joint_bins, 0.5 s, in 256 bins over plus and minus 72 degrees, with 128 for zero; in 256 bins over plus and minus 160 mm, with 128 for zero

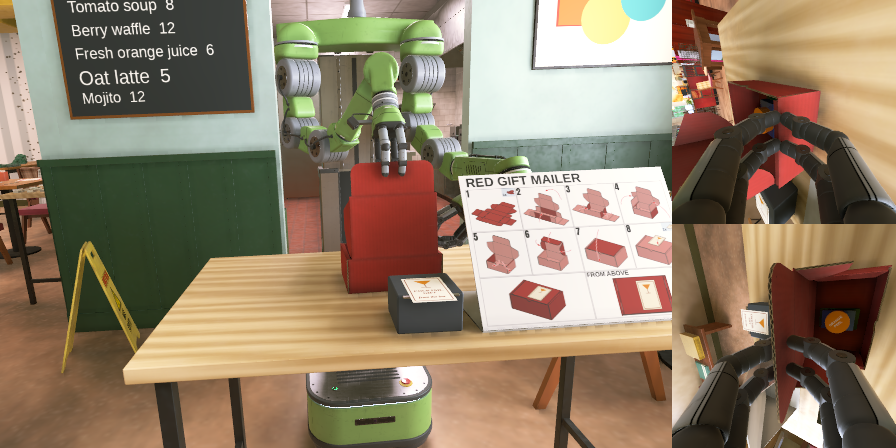R joints -28 -1 66 67 39 -137 -107, 560 -2 270, 45 0 -89, -89 0 -45, 3, tips 18 -8 147, 18 11 146, -18 9 147, -18 -9 147. L joints 17 -14 63 41 96 -128 -56, 479 121 85, 1 -78 -63, 1 63 -78, 0, tips 18 3 145, 18 -11 147, -18 -10 148, -18 3 144. Torso joints 719. Base. Camera 1498 -201 368, -97 7 -22, 8 100 -4

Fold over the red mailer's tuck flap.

104 83 94 187 31 225 109 0 128 133 124 128 118 124 128 118 123 128 138 123 128 128 128 128 128 128 128 0 128 129 129 128 126 130 128 125 130 128 130 130 128 128 128 128
